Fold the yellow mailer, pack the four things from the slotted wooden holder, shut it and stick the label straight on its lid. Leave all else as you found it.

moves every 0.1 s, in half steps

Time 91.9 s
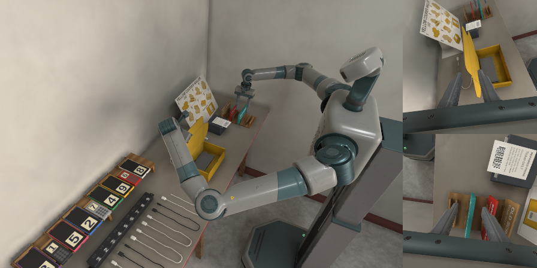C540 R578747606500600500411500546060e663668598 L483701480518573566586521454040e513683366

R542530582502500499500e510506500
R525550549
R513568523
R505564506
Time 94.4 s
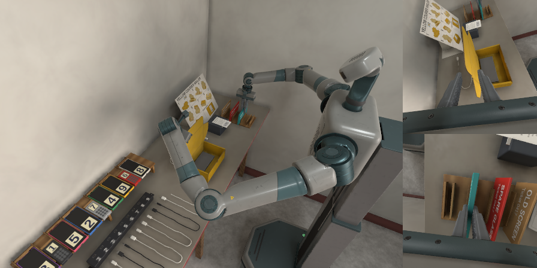C540 R583760618499600500411499546011e664671597 L483701480518573566586521454040e513683366

R506460495
R502424490500500500500
R490400472503500503500
R475396451506502511500
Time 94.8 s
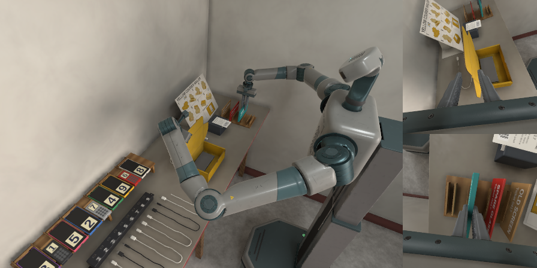C540 R582751617499600501411499546011e666668598 L483701480518573566586521454040e513683366

R457402432508504516500
R447414420509504521500
R439438405508502519500e483492501
R436464394507502515500e464498501
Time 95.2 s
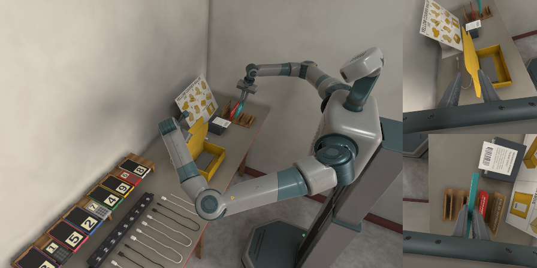C540 R574736604488599507413486547011e667665598 L483701480518573566586521454040e513683367

R434484386506500513500e446512498
R432494383505500512500e434520495
R432498380505500512500
R432500380505500512500
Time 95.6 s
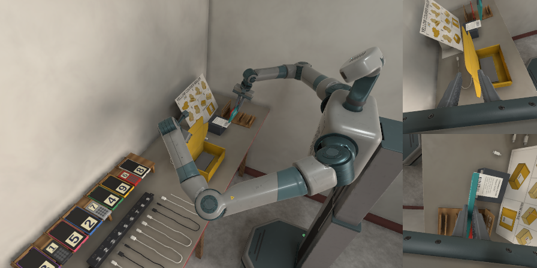C540 R562734585481598511414479547011e658667597 L483701480518573566586521454040e513683366

R432500380507500512500
R430498381506500513500
R430498381505500512500
R432498380505500512500
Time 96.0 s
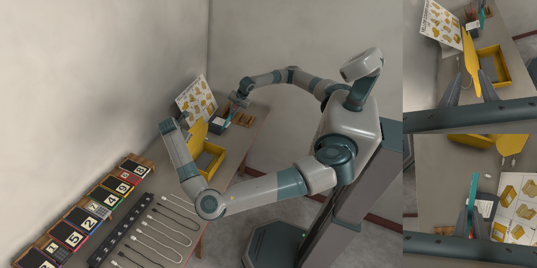C540 R550734565474596514416471546011e643672594 L483701480518573566586521454040e513683366

R432500380506498511500
R432500380507498512500e389528457
R433504381507500515500
R434506383508500516500
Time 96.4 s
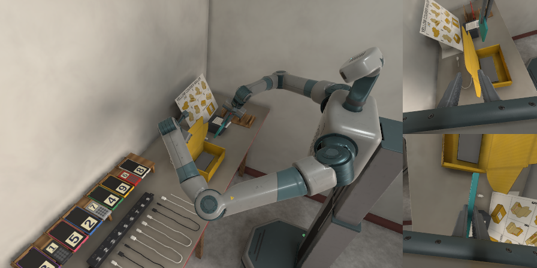C540 R538735544468593518418463545011e625678587 L483701480518573566586521454040e513683366

R438510380510500518500
R438510380511500520500
R438512380509500521500
R438512380509500521500
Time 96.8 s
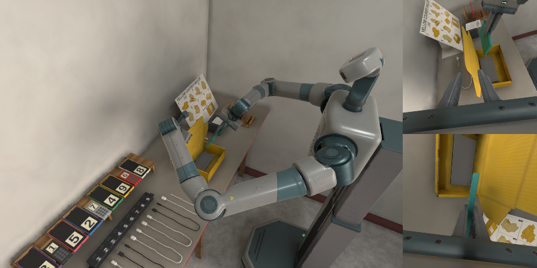C540 R527737524458588523423452542011e607685575 L483701479518573566586521454040e513683366

R439514382509500521500
R440516386511500520500
R442530408508500516500e433530415
R447546435506498513500
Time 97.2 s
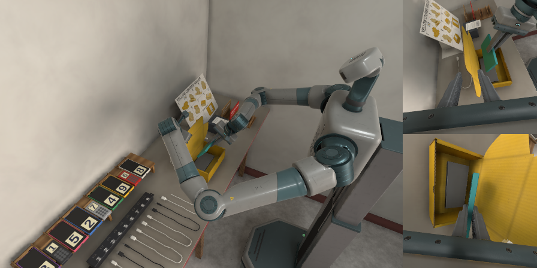C540 R516741505449581528429442539011e592692559 L483701479518573566586521454040e513683366

R452568470
R459582495501498504500
R469582510
R479570512
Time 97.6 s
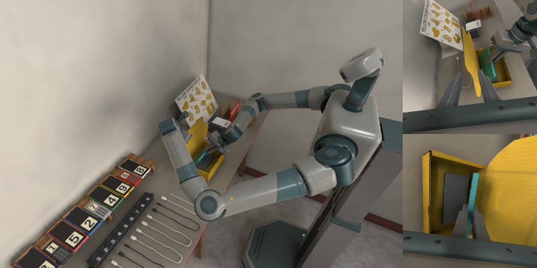C540 R508753501446579530431439538011e590697553 L483701479518573566586521454040e513683366

R489544509
R497520505
hold
hold
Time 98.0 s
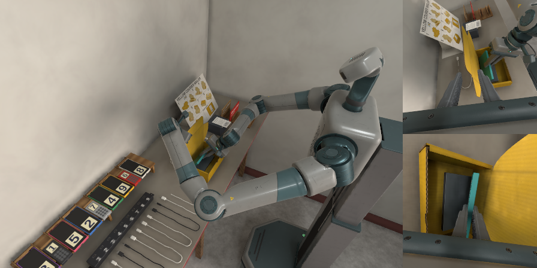C540 R506759502446579529431439538011e591700552 L483701479518573566586521454040e513683366

hold
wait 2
R503498503
R504498505
hold
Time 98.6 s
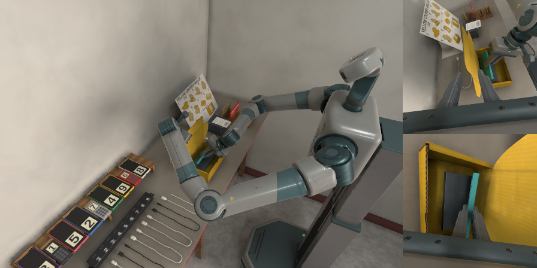C540 R506759503446579529431439538011e592700552 L483701479518573566586521454040e513683366

R504498502
hold
hold
R503498500500500500540
R503498500500500500540
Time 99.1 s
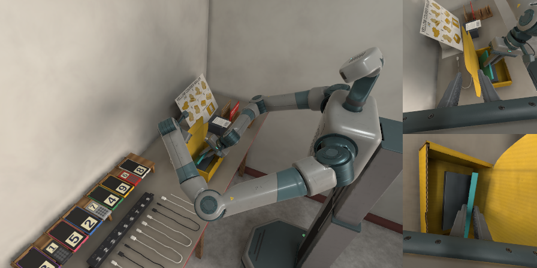C540 R506759503446579529431439538032e592700552 L483701479518573566586521454040e513683366

R503498500500500500528
hold
hold
hold
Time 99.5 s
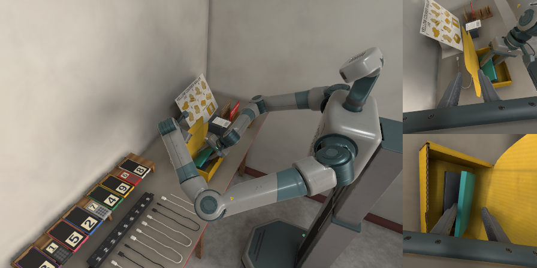C540 R506759503446579529431439538060e592700552 L483701479518573566586521454040e513683366

R507506496498500494500
R516522492490500482500
R524534488484500472500
R528536487480502467500
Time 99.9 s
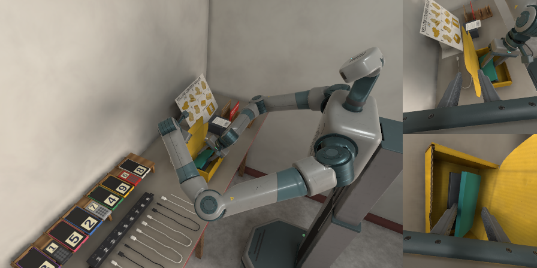C540 R508763502453584526426446540060e591700552 L483701479518573566586521454040e513683366

R528530487481500464500
R527524488481500464500
R522494489482500468500e482478497
R518446490485500476500
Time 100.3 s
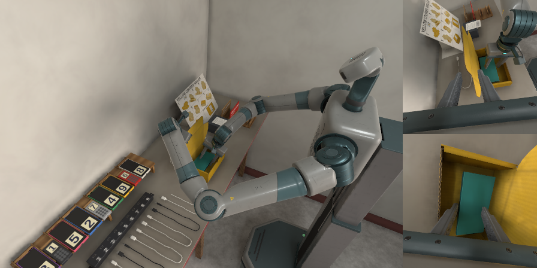C540 R512767500472595516417468545060e590699551 L483701479518573566586521454040e513683366

R513404494490500482500
R510382497493500485500
R521396519493500488500
R543430558494500489500
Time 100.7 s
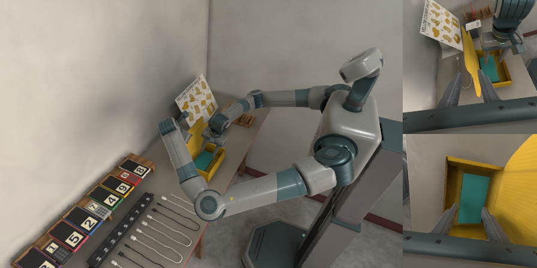C540 R514750499481598510414478547060e586690553 L483701479518573566586521454040e513683366

R563466598494500489500
R575484619494500489500
R576486624494500489500
R578486622494500489500
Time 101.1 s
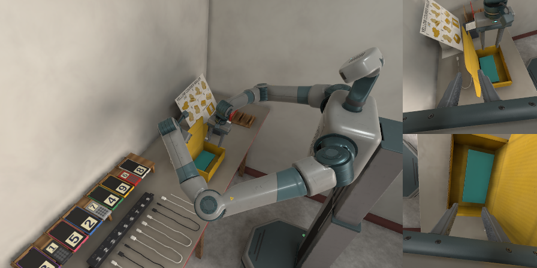C540 R525745517486599507413485547060e598687568 L483701480518573566586521454040e513683366

R575488622495500488500
R575488622495500488500e590472571
R571490623497500490500e589470564
R568490626496500493500
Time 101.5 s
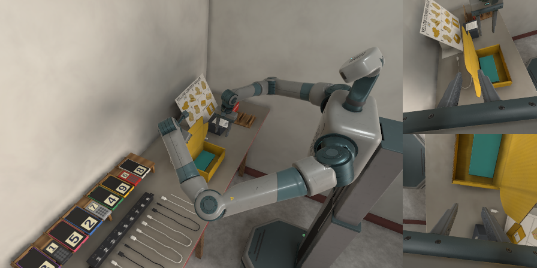C540 R538744538493600504412492548060e614682581 L483701479518573566586521454040e513683366

R562496628496500493500
R557500629
R553502630499500496500
R550502633499500496500
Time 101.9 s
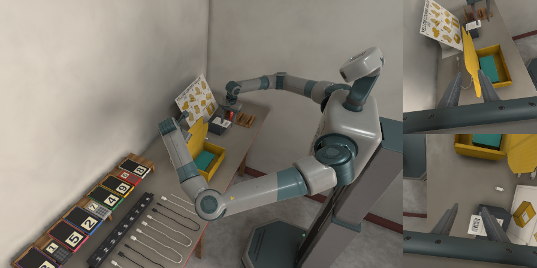C540 R547744560496600502412496548060e630679589 L483701480518573566586521454040e513683366

R546504634
R546504634
R546506634499500498500
R546504634
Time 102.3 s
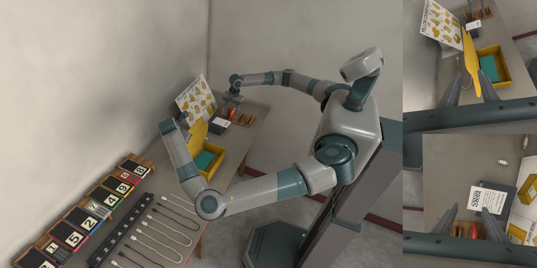C540 R555745584498600501412498548060e641676593 L483701480518573566586521454040e513683366

R547504635500500497500e536482512
R547504635e526482510
R546506634e516484507
R544504632502500499500
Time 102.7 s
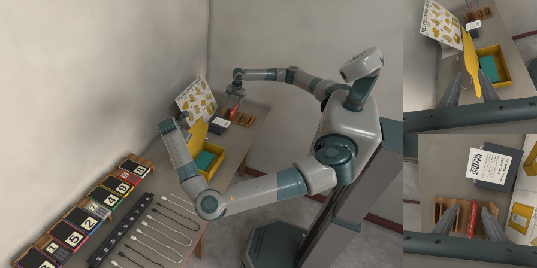C540 R563746607499600500412499547060e648673595 L483701480518573566586521454040e513683366

R540514615
R531530588502500499500
R519552554
R509568526
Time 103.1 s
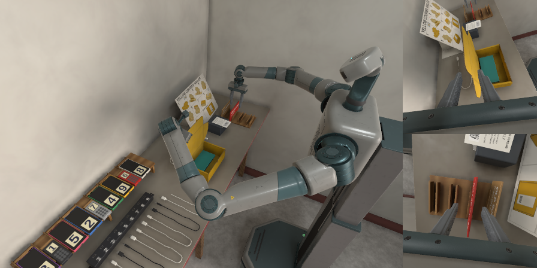C540 R568751624500600499412500547060e648673595 L483701480518573566586521454040e513683366

R504564507
R502540499
hold
hold
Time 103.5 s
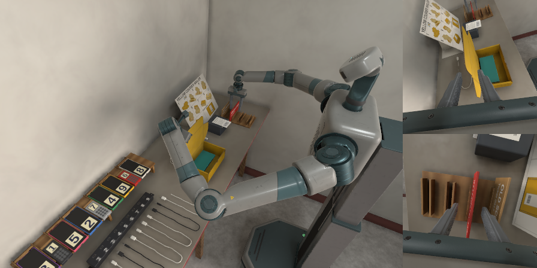C540 R568759626500600500412500547060e647677594 L483701480518573566586521454040e513683366

hold
hold
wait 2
R501496494
hold
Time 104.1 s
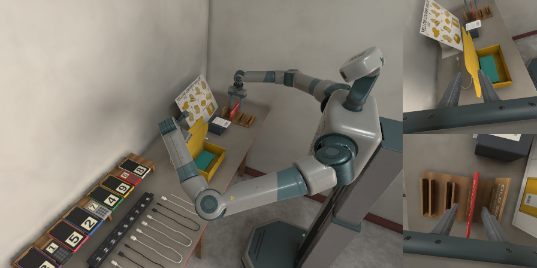C540 R568759626500600500412500547060e647677594 L483701480518573566586521454040e513683366

R501496494
hold
hold
R500498497500500500460 L500498497500500500510
R500496497500500500460
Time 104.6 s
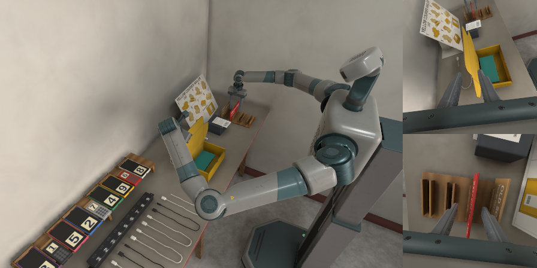C540 R568759625500600500412500547055e647677594 L483701480518573566586521454049e513683366

R500496497500500500460
R500496497500500500476
hold
R505498496
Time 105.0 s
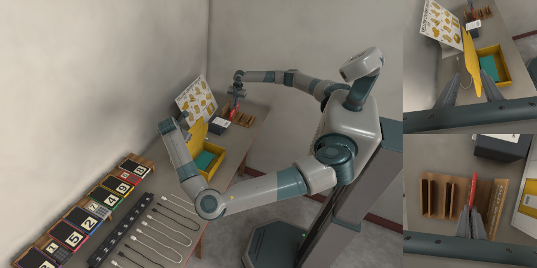C540 R568759625500600500412500547005e647677594 L483701480518573566586521454050e513682366

hold
hold
R505478496
R505444496
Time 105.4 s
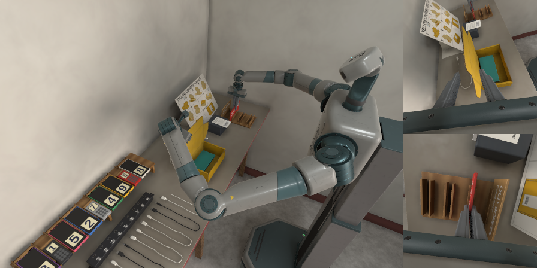C540 R568758625500600500412499547005e647677594 L483701480518573566586521454050e513682366

R506412482501502502500
R506400454504502507500
R507404427507502512500
R502410408508500516500e561468512
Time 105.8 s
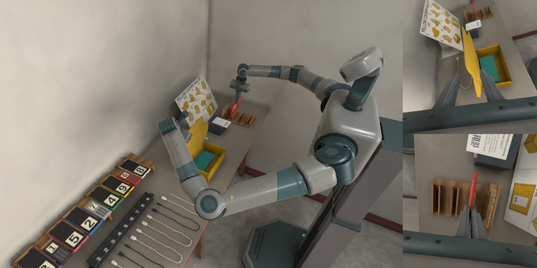C540 R569742618495600504412494548005e654671596 L483701480518573566586521454050e513682366

R491426395507500518500e543474508
R477448387506500516500e518488503
R462470381504500515500e489502499
R449486376506500513500e468516496
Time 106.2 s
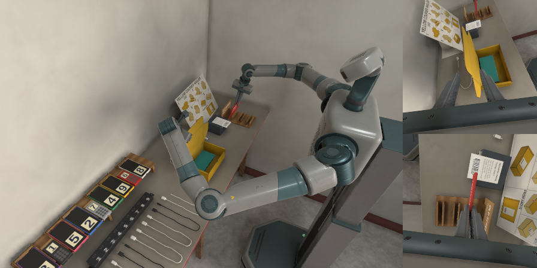C540 R564734599485599508414483547005e660668597 L483701480518573566586521454050e513682367

R444496375506500513500e450522492
R442498374505500512500e440524490
R444498375505500512500
R444498375505500512500 L503498497
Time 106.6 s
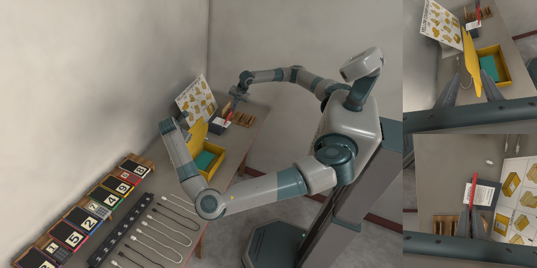C540 R554734578478597512415475547005e652671596 L483701480518573566586521454050e513682367

R444500375505500512500
R442500377506498511500
R442500377506498511500
R442500377507500512500
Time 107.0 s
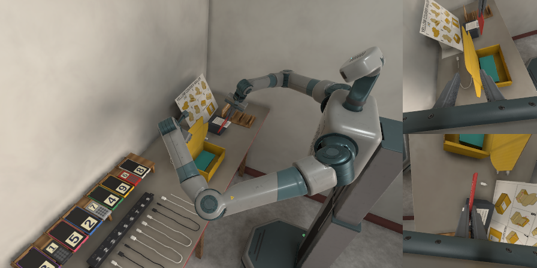C540 R544734557472595515417468545005e637677592 L483701480518573566586521454050e513683367

R442500377506500513500
R442504377507500515500
R441506378508500516500e398534442
R439510379510500518500
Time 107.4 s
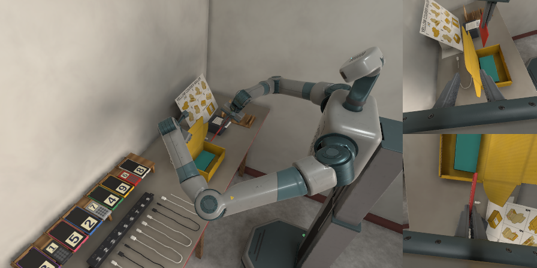C540 R534735536464591520420459544005e620683583 L483701480518573566586521454050e513682367

R438512380511500520500
R439514382509500521500
R439512382509500521500 L505508509
R439512382509500521500 L509526526
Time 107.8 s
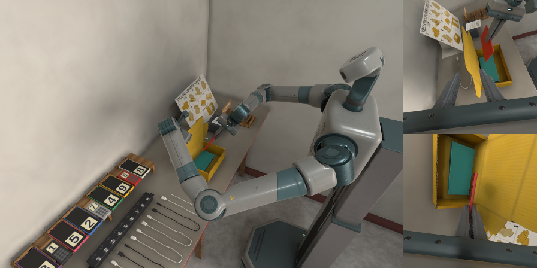C540 R523738516454585525426448541005e604690570 L483702480518573566586521454050e513683367

R440516389510498518500 L513544547
R442528405508498516500 L515552555
R446546435506498513500e455528433 L514554558500502500500
R450568468 L514554558
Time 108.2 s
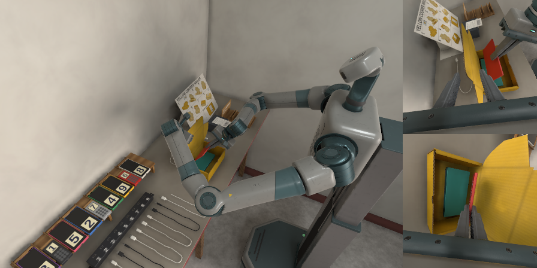C540 R512744501447579529430439538005e592696555 L485711489519573566586520453050e514687373

R459576495501500504500 L514544548
R471574509 L510526531
R483554511
R494530508
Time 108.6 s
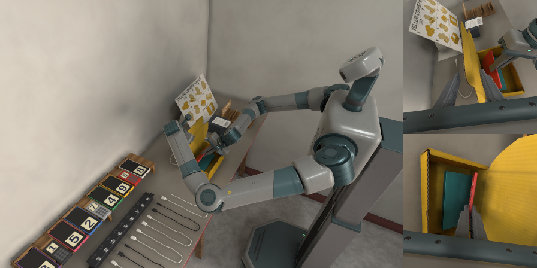C540 R507756502446579529431439538005e592701551 L486716494519573566586520453050e514690378

R500510503
hold
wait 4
L504496502
R503498503
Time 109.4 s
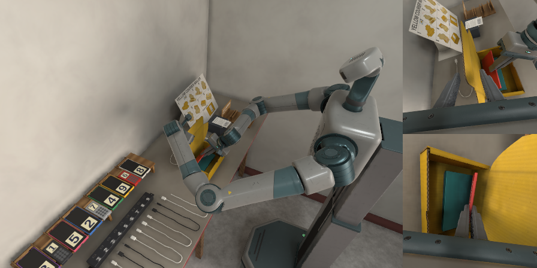C540 R507756502446579529431439538005e592702551 L486716494519573566586520453050e514690378

L505496503
hold
hold
hold
R503498500500500500540 L503496500501500502460
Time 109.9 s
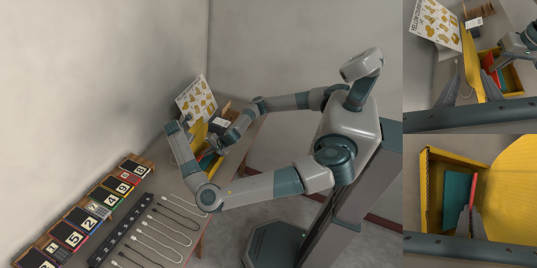C540 R507756502446579529431439538005e592702552 L486716495519573566586520453050e514690378

R503498500500500500540 L503496500500500500460
R503498500500500500540 L502498499498500501462
R503498500500500500540
R503498500500500500540
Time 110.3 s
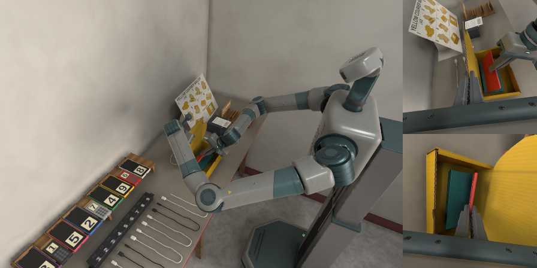C540 R507756502446579529431439538010e592702552 L486716495519573566586520453002e514690378

R503498500500500500540 L503498500
R503498500500500500519
hold
hold
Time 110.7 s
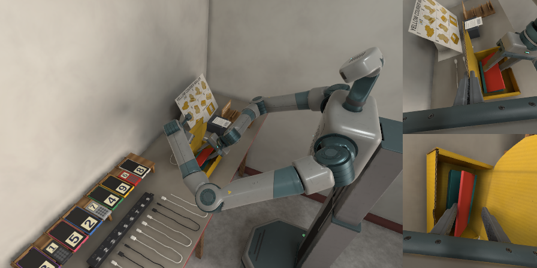C540 R507757502446579529431439538060e592702552 L486716494519573566586520453002e514690378

R512512495495500491500
R521526491490500482500
R525536487486500473500
R527534486483500470500
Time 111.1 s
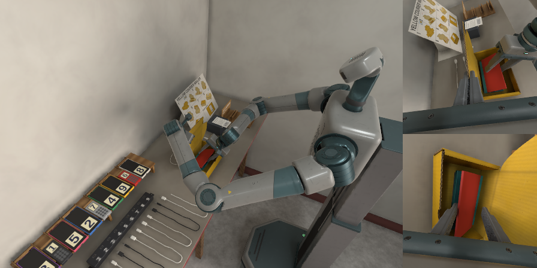C540 R509760501453585526426447541060e592702551 L486716494519573566586520453002e514690378

R527526486483500470500 L497502503502500506500
R525514487483500470500 L492508506505500509500
R525478487 L486512509508498516500
R524438488 L486516509513498525500
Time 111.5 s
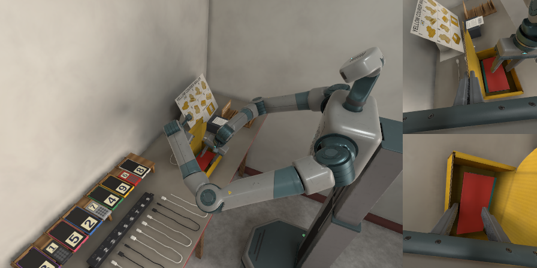C540 R513763499468593517418464545060e591701550 L485716495517572567585524453002e515690378

R524406488500500500500 L492520506517498533500
R523396494503500503500e484452518 L500520503521498537500e522538451
R534420529499500498500 L506520498520500540500
R548452574495500491500 L509520498520500540500
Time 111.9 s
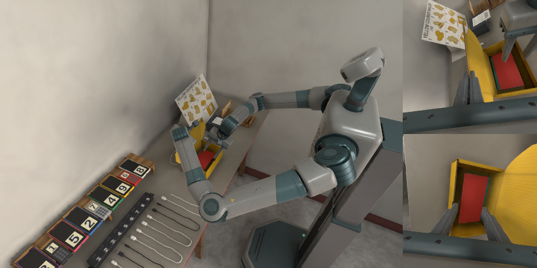C540 R518747498468593517418463545060e589694554 L484717496501566575577547458002e518695370

R559480609492500484500 L510522497520500540500
R564490624490500482500 L510522497522500539500
R565490623490500482500 L510522497521502537500
R565490623490500482500 L510522497521502537500
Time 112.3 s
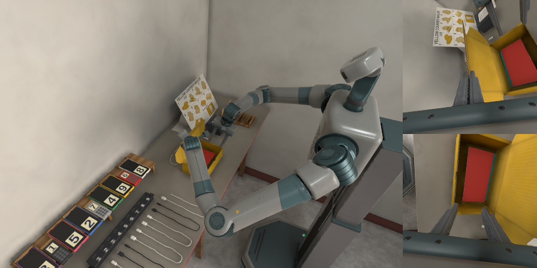C540 R528744517477596512415474546060e602691569 L485718495485553584563570466002e523703361

R564490621490500482500 L510524497521502537500
R562492622490500482500 L510524497521502537500
R555494623492500484500 L510524497521502537500
R549496625494500487500 L509524498519502536500
